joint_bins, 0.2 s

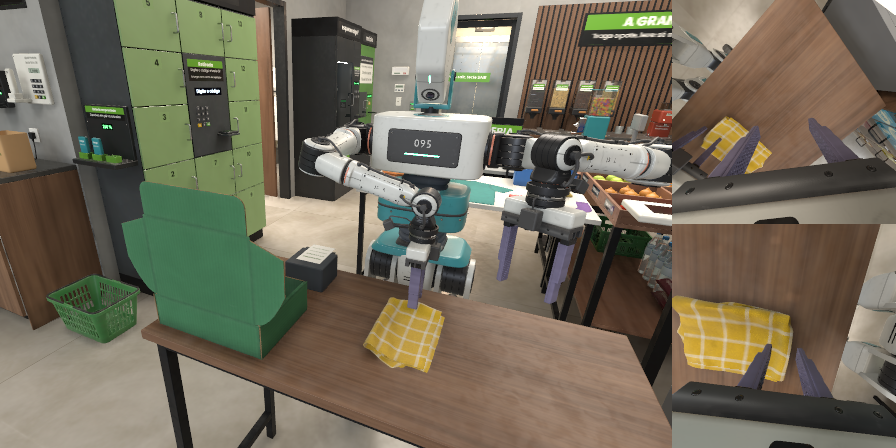R joints 89 0 -104 92 89 -76 1, 369 66 44, 0 0 -100, -100 -3 0, 45. L joints 97 59 -88 105 93 -95 13, 459 293 193, 6 1 -100, 56 83 4, 90. Torso joints 403. Base. Camera 1186 205 558, -85 -38 -36, -42 91 2

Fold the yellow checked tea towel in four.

124 127 125 126 124 131 128 90 128 128 128 128 128 128 128 179 128 128 128 128
